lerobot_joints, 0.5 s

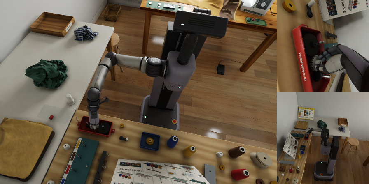R joints 107 104 75 104 -90 -52 -30, 431 -461 807, 14 -25 -96, 91 41 2, 15, tips 12 25 105, 19 54 104, 6 51 105, -8 36 48. Torso joints 610. Base. Camera 761 -202 1728, -55 -3 -83, -14 99 6
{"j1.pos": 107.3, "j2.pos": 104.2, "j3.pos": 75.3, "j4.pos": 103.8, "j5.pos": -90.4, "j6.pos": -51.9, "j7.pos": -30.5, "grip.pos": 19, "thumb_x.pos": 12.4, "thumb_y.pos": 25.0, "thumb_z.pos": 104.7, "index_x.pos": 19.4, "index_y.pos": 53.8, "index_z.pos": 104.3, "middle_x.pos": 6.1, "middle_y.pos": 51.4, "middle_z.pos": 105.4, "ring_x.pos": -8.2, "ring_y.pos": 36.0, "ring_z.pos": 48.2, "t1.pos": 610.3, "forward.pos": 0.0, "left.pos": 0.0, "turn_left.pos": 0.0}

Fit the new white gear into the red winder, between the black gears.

{"j1.pos": 107.0, "j2.pos": 104.1, "j3.pos": 74.5, "j4.pos": 103.4, "j5.pos": -90.3, "j6.pos": -50.8, "j7.pos": -30.9, "grip.pos": 0, "thumb_x.pos": 13.2, "thumb_y.pos": 35.5, "thumb_z.pos": 101.4, "index_x.pos": 19.3, "index_y.pos": 51.7, "index_z.pos": 104.3, "middle_x.pos": 5.0, "middle_y.pos": 43.4, "middle_z.pos": 102.3, "ring_x.pos": -8.3, "ring_y.pos": 35.8, "ring_z.pos": 47.6, "t1.pos": 610.2, "forward.pos": -0.1, "left.pos": -0.2, "turn_left.pos": 0.0}
